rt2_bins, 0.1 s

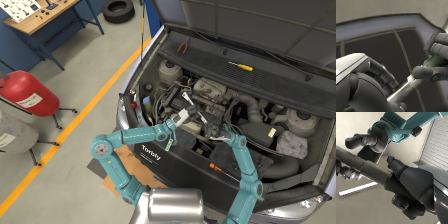R 519 -1 1350, 29 43 85, -75 65 -7, 0, tips 66 96 78, 21 34 72, 5 33 59. L 568 66 1283, 69 -65 -33, -37 9 -93, 25, tips 15 -26 124, 21 -68 125, 4 -65 125. Base. Camera 176 8 2006, 41 25 -88, 41 -91 -7

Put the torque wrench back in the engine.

0 128 128 128 128 128 128 255 128 128 128 128 128 128 128 128 128 128 128 128 128 128 128 208 128 127 128 128 129 128 128 129 128 128 128 128
